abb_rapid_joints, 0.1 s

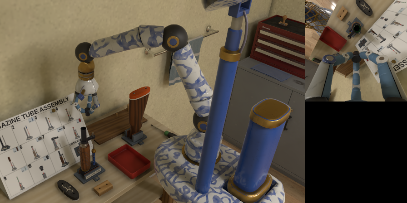R joints -20 23 19 90 -8 68 30, 455 269 307, 1 0 -100, 98 18 1, 19, tips 0 -17 145, 16 9 145, -15 9 145. Torso joints 570. Base. Camera -488 926 1095, 56 -62 -54, -71 -70 7
MoveAbsJ [-20.1,23.5,19.0,89.5,-8.2,68.0,30.5], vmax, fine, tool0;
g_MoveTo 19.0;
Set_thumb [0.0,-16.9,145.4];
Set_index [15.8,9.2,145.3];
Set_middle [-14.8,9.0,145.4];
Set_torso [569.7];
Set_base [0.0,0.0,0.0];

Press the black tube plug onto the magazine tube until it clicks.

MoveAbsJ [-24.3,23.2,20.0,89.1,-8.3,68.9,35.6], vmax, fine, tool0;
g_MoveTo 4.4;
Set_thumb [0.0,2.9,134.5];
Set_index [-8.1,-4.8,129.3];
Set_middle [9.1,-5.9,128.5];
Set_base [-0.1,0.0,0.0];
